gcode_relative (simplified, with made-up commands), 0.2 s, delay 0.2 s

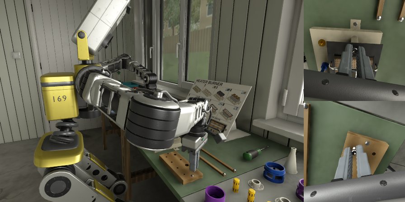R 335 -343 40, 0 0 -100, -85 -53 0, 10. L 366 115 83, 0 0 -100, 99 -14 0, 10. Base. Camera -6 -779 398, 38 89 -23, 92 -39 -1

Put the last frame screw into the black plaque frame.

T1 G91 G1 X6.7 Y34.7 Z27.5 A0.1 B0.3 C14.5 S0.5
T2 G91 G1 X0.1 Y0.1 Z0.0 A-0.4 B0.2 C-25.2 S0.3
